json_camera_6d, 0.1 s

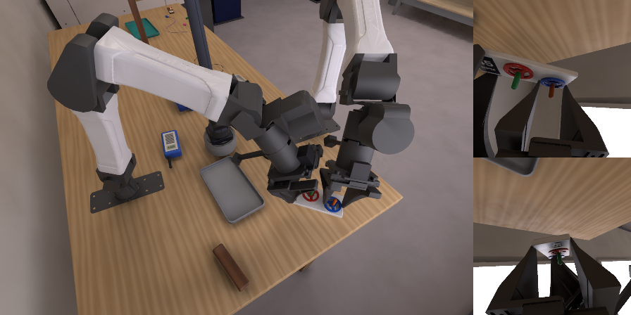R 125 75 533, 59 65 49, 33 -74 58, 53. L 213 94 505, -13 95 28, 98 17 -14, 37. Camera 1363, -3 -62 -78
{"right": {"position": [0.125, 0.075, 0.533], "rotation": [-0.738, 0.177, 0.651, 0.334, -0.743, 0.580], "gripper": 0.053}, "left": {"position": [0.213, 0.094, 0.505], "rotation": [0.179, -0.254, 0.950, 0.976, 0.171, -0.137], "gripper": 0.037}}

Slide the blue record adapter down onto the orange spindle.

{"right": {"position": [0.125, 0.075, 0.533], "rotation": [-0.738, 0.177, 0.651, 0.333, -0.743, 0.580], "gripper": 0.043}, "left": {"position": [0.213, 0.094, 0.505], "rotation": [0.179, -0.255, 0.950, 0.975, 0.172, -0.137], "gripper": 0.052}}
